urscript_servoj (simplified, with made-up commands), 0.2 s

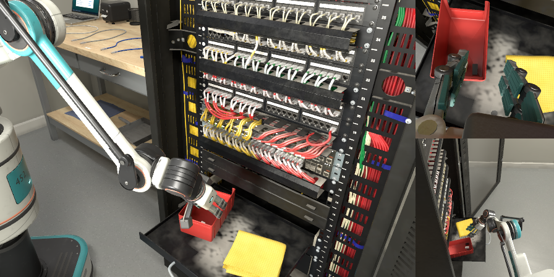R joints 27 65 142 37 88 -79, 750 -191 161, 31 52 -79, 79 -60 -9, 56. Torso joints 28. Camera 690 -920 810, 6 86 -51, 100 -8 0
servoj([0.4670, 1.1384, 2.4729, 0.6542, 1.5286, -1.3752])
rq_move(136)
set_torso([0.028])

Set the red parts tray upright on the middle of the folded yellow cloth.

servoj([0.4433, 1.1499, 2.4579, 0.6142, 1.5174, -1.4839])
